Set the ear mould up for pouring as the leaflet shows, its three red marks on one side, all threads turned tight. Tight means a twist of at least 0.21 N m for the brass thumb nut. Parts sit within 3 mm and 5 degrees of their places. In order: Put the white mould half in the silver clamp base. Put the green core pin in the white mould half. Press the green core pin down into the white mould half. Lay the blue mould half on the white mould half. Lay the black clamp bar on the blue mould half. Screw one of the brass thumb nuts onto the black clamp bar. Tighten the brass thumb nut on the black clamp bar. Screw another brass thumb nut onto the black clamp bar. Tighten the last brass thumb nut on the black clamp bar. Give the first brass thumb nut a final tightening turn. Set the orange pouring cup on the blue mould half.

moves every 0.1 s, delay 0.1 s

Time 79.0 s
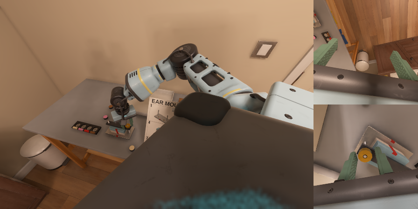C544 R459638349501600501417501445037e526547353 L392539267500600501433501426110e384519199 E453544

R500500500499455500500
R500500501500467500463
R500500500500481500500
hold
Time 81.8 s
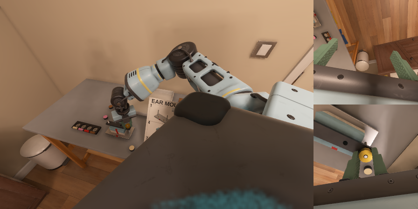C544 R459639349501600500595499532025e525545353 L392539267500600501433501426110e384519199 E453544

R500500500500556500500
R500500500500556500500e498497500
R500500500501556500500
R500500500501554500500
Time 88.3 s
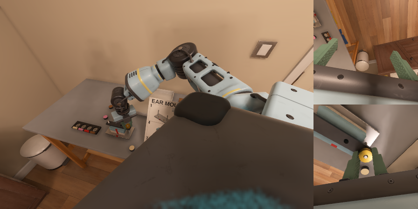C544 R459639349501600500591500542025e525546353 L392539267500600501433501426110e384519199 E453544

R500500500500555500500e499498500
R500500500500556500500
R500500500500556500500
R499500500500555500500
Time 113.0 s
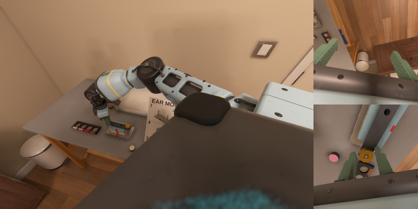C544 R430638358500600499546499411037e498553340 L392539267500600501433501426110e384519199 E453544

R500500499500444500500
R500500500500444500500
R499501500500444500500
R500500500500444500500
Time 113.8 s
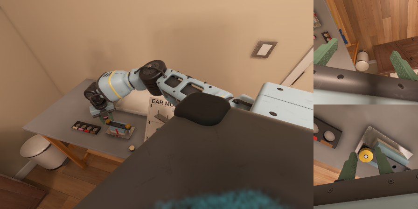C544 R430638358500600499588500547037e500556341 L392539267500600501433501426110e384519199 E453544

R500500500500444500500
R500500500500444501500
R500500500500444501500e500499500
R500500500501444500500
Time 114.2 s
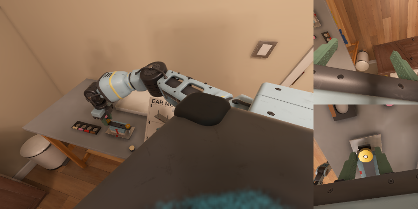C544 R430638358500600499514501599037e500557341 L392539267500600501433501426110e384519199 E453544

R499500500501444500500
R500501500500444500500
R500500501500445500500
R500500500500444500500
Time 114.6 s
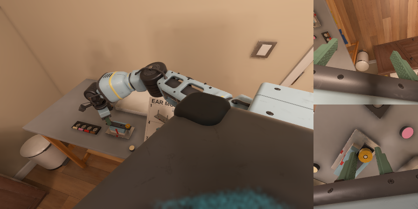C544 R430638358500600500436500577037e500557341 L392540267500600501433501426110e384519199 E453544

R500501499500444500500
R500500500500444500500
R500500501500444500500
R501500501500445500500
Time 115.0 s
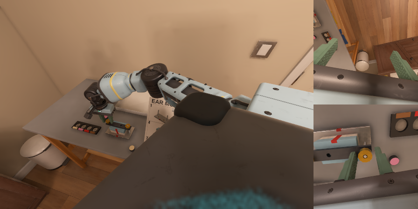C544 R429638358500600499400500503037e500558341 L392539267500600501433501426110e384519199 E453544

R501500500500446500500
R500500499500454500500
R499500499500466500463
R499500500500481500500
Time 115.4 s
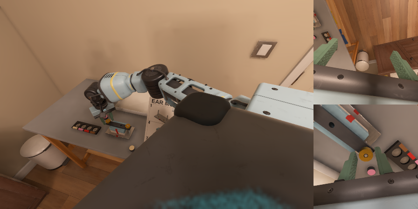C544 R430638358500600499426499433037e501559341 L392539267500600501433501426110e384519199 E453544

hold
hold
R500500500500503500500
R500500500500513500500
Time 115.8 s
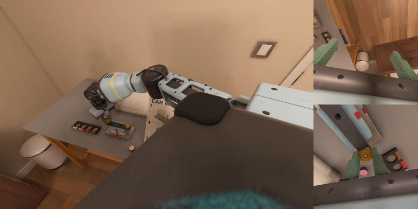C544 R430638358500600499439499421025e500559341 L392539267500600501433501426110e384519199 E453544

R500500500500526500500e500496501
R500500500500540500500
R500500500500551500500
R500500500500555500500
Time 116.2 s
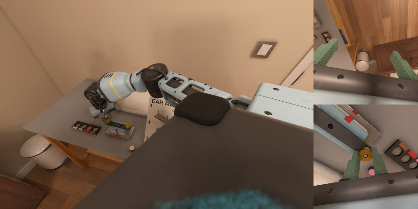C544 R430638358500600499414500449025e500558341 L392539267500600501433501426110e384519199 E453544

R500500500500555500500
R499500500500555500500
R499500500500556500500
R499500500500556500500e498496499
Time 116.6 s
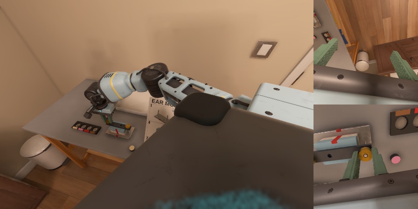C544 R430638358500600500404500529025e501558341 L392539267500600501433501426110e384519199 E453544

R499500500500556500500
R499500500500556500500
R498500500499556500500
R498500500499557500500
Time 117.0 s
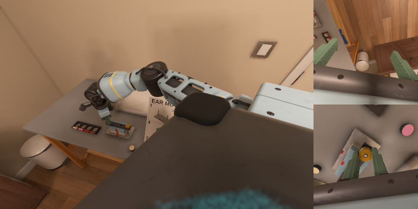C544 R430638358500600500448500585025e500557341 L392539267500600501433501426110e384519199 E453544

R498500501500556500500
R498500501500556500500
R498500501500556500500
R498500501500556500500e498495499
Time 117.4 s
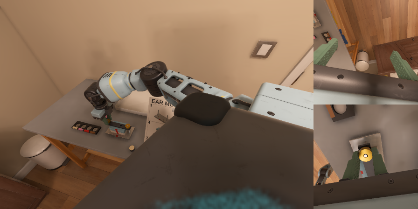C544 R430638358500600500539500592025e500557341 L392539267500600501433501426110e384519199 E453544

R498500501500556501500
R498500502500556500500
R499500502500556500500
R499500502500556500500
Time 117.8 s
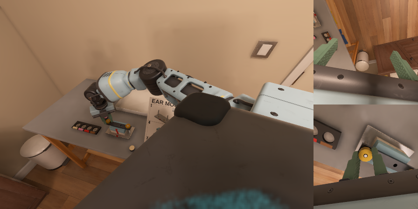C544 R430638357500600499594500533025e499555341 L392539267500600501433501426110e384519199 E453544

R499501502500556500500
R499501502500556500500
R500501502500556500500
R500501502500557500500e498494498
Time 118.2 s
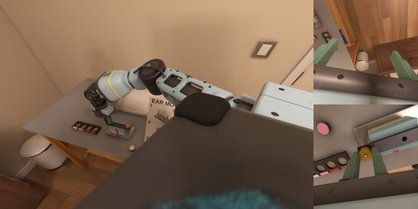C544 R430638357500600499588500452025e499555341 L392539267500600501433501426110e384519199 E453544

R500501502500555500500
R500501502500546500500
R500500501500534500500
R501500501500519500500
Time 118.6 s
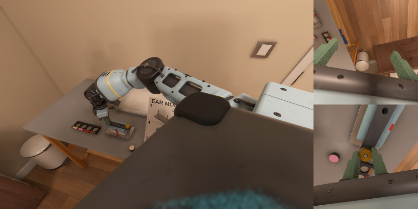C544 R429639358500600499528499404025e498553340 L392539267500600501433501426110e384519199 E453544

hold
hold
hold
R500500501500487500512
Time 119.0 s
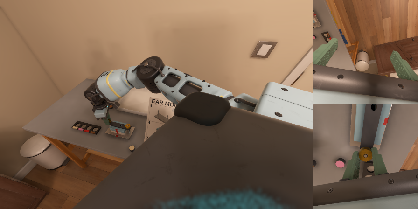C544 R430638358500600499512499401025e498553340 L392539267500600501433501426110e384519199 E453544

R500500501500472500500
R501500501500459500500
R501501500500449500500
R500501499500445500500
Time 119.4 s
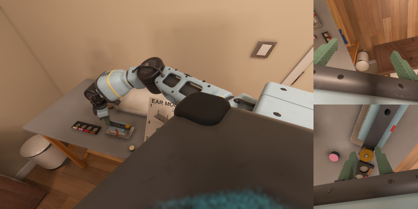C544 R430638358500600499547500412037e498553340 L392539267500600501433501426110e384519199 E453544

R499500500501444500500
R499500500501444500500
R500500500500444500500
R501500500500444500500
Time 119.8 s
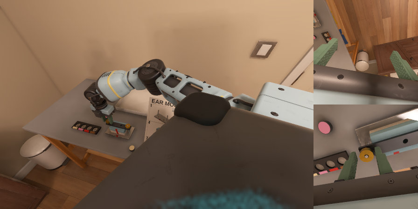C544 R429639358500600500597500475037e499555340 L392539267500600501433501426110e384519199 E453544

R500500500500444500500
R500500500500444500500
R499500499500444500500
R500500500500444500500
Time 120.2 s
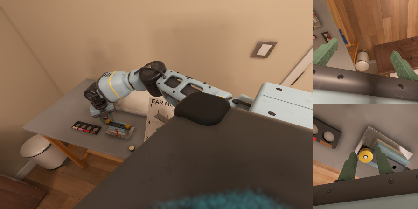C544 R430639358500600499583500555037e499556341 L392539267500600501433501426110e384519199 E453544

R500500500500444501500
R500500500500444501500e501499501
R500501500500444500500
R500500500500444500500
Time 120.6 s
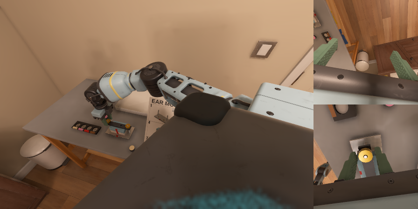C544 R430639358500600499514501599037e500557341 L392539267500600501433501426110e384519199 E453544

R500500500500444500500
R500500500501444500500
R500500500500445500500
R500500500500445500500
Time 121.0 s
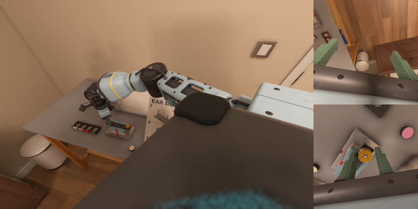C544 R430639358500600500436500576037e500558341 L392539267500600501433501426110e384519199 E453544

R500500500500444500500
R500500500500444500500
R500500501500444500500
R500500501500444500500
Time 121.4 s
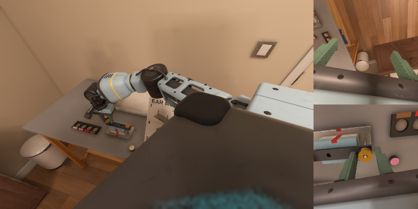C544 R430639358500600500400500504037e500559341 L392539267500600501433501426110e384519199 E453544

R500500500500446500500
R500500500500455500500
R500500500500466500463
R500500500500481500500e500497501
